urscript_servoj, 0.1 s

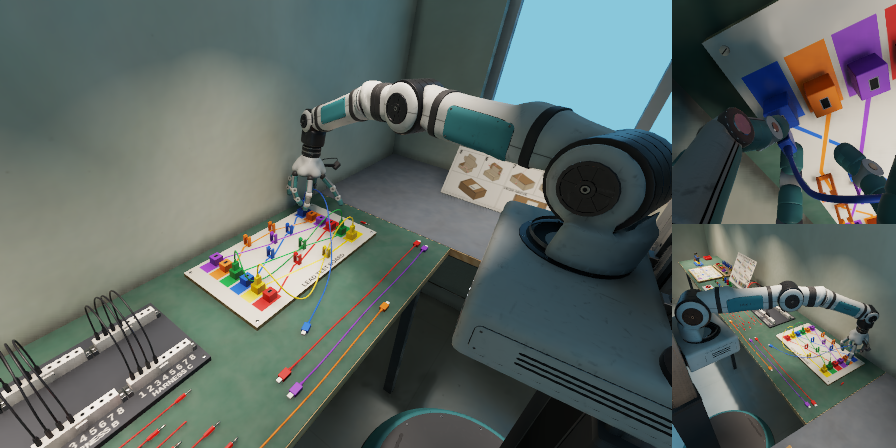R joints 25 82 32 9 68 -124, 733 -277 826, 1 15 -99, -9 98 15, 36, tips 0 -8 145, 110 -35 130, 27 43 147, -5 18 149, -74 -24 147. Torso joints 735. Base. Camera 162 532 1367, 41 -74 -54, -85 -52 7
servoj([0.4395, 1.4377, 0.5672, 0.1532, 1.1933, -2.1615])
rq_move(197)
set_thumb([0.000, -0.008, 0.145])
set_index([0.110, -0.035, 0.130])
set_middle([0.027, 0.043, 0.147])
set_ring([-0.005, 0.018, 0.149])
set_little([-0.074, -0.024, 0.147])
set_torso([0.735])
set_base([0.000, 0.000, 0.0000])

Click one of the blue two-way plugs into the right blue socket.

servoj([0.4387, 1.4472, 0.5555, 0.1533, 1.1959, -2.1608])
rq_move(221)
set_thumb([0.000, 0.003, 0.139])
set_index([0.111, -0.036, 0.129])
set_middle([0.027, 0.044, 0.148])
set_ring([0.000, -0.001, 0.139])
set_little([-0.075, -0.025, 0.146])
